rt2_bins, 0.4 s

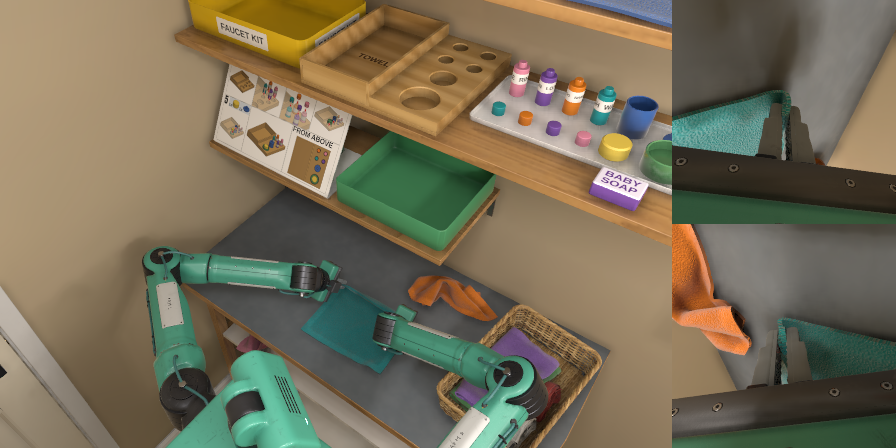R 647 44 27, 66 9 -75, -75 -2 -66, 7. L 648 284 30, 67 -8 -74, 74 2 67, 5. Base. Camera -167 -389 1362, 54 45 -71, 61 -79 -4

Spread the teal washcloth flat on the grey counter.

0 125 128 127 128 120 127 245 125 128 127 129 120 128 254 128 128 128
